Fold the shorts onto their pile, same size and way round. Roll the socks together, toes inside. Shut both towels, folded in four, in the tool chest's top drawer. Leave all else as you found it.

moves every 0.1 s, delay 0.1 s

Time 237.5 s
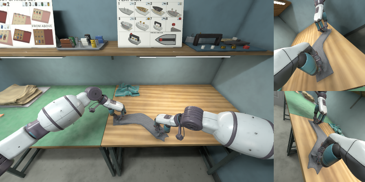C538 R533649338498600502431498572005t521547651i530572654m506573653e651582261 L462652364502600500401502484006t522452652i530427654m506426654e365606277 E500537

R502499498t500491501i500507500 L497499500t500509501i500494500
R502499498i500502500 L497499500i500498500
R502499498i500499500 L497499500
R502499498t500497500i500503500m500503499 L497499500t500503500i500497500m500496500
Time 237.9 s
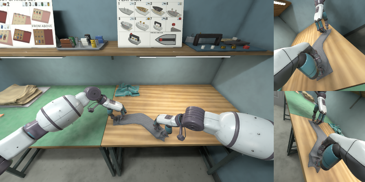C538 R534649338498600502431498572026t521535653i530582654m506581655e651581260 L461651364502600500401502484026t521465653i530419655m506419655e364606277 E500537

R502498498t500493500i500506500m500507500 L497499499t500506500i500494500m500493500
R502498498t500490500i500510500m500510500 L497498499t500509500i500491500m500491500
R502498498t500489500i500511500m500511500 L497498499
R502499498t500489500i500511500m500511500 L497498500
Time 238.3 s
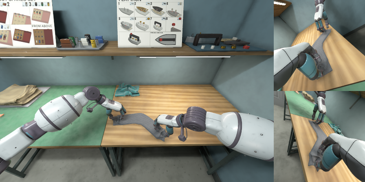C538 R535648337498600502431498572038t521529653i530587654m506587655e652581259 L460651364502600500401502484037t521470653i530413655m506413655e363606276 E500537

R502499498t500492500 L497499500
R502498498 L498498500
R502497498 L497497499
R501495499 L491492498
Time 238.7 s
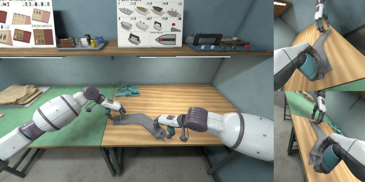C538 R535648336498600502431498572059t521519653i530597654m506598655e653580258 L459650363502600500401502484044t521474653i530410655m506410655e362605276 E500537

R500493500 L485486498
R499492500e501493502 L482483498
R499492500 L483484498
R500492500 L483484498
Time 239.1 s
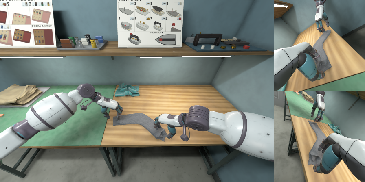C538 R536645336498600502431497572059t521518653i530598654m506598655e653578259 L452644363502600501401502484045t521474653i530409655m506410655e358601273 E500537

R500493499 L483484498
R500492500 L483483498
R501493500 L484485498
R501495500 L490491499
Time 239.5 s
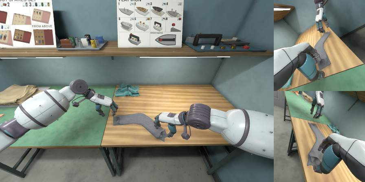C538 R535642336498600502431497572060t521518653i530598654m506598655e654577259 L446638362502600501401502484045t521474653i530409655m506410655e354598271 E500537

hold
R500500501
hold
hold
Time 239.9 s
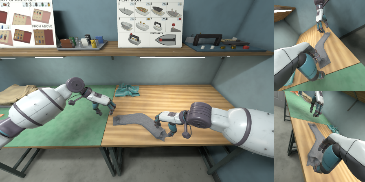C538 R536641336498600502431498572060t521518653i530598654m506598655e654576259 L443636362502600500401502484045t521474653i530409655m506410655e353597271 E500537

hold
R499504500t500497500i500503500m500503500
R499509501t500496500i500504500m500504500
R499511501500499500500i500504500
R499510501
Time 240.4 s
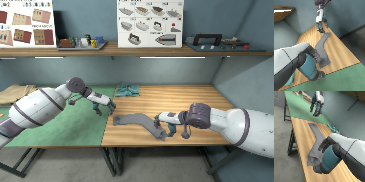C538 R535642336498600502431498572064t521516653i530600654m506600654e653577259 L443636362502600500401502484045t521474653i530409655m506410655e353597271 E500537

R499510501
R498510501501500501500
R498510501501499501500
R499510501
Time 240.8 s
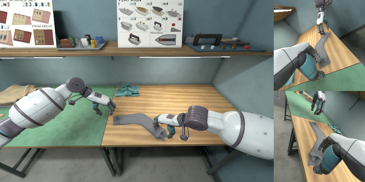C538 R535647336498600502430497571067t521514653i530602654m506602654e653579259 L443636362502600500401502484045t521474653i530409655m506410655e353597271 E500537

R500508501
R500506500
R500504500
R500504500
